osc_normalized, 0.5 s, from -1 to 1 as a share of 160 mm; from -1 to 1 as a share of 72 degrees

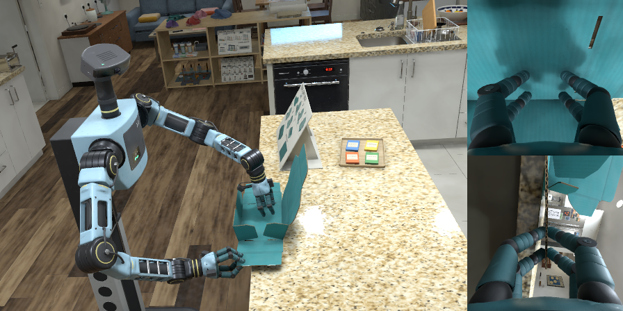R 475 -242 931, 97 26 -4, 0 14 99, 0, tips 19 -4 129, 19 8 129, -19 8 128, -19 -5 127. L 564 56 937, 20 0 -98, 2 100 0, 44, tips 19 30 131, 19 -30 131, -19 -30 131, -19 30 131. Base. Camera 649 -1441 1969, -12 88 -46, 99 8 -10

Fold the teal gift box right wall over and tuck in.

[-0.002, 0.131, 0.284, -0.403, -0.003, 0.001, 1.00, 0.000, 0.000, 0.000, 0.000, 0.000, 0.000, 0.000, 0.000, 0.000, 0.000, 0.000, 0.000, -0.001, -0.002, 0.001, 0.000, 0.000, 0.000, 0.14, 0.000, 0.000, 0.000, 0.000, -0.001, -0.006, 0.000, 0.000, 0.000, 0.000, 0.000, 0.000, 0.000, 0.000, 0.000]
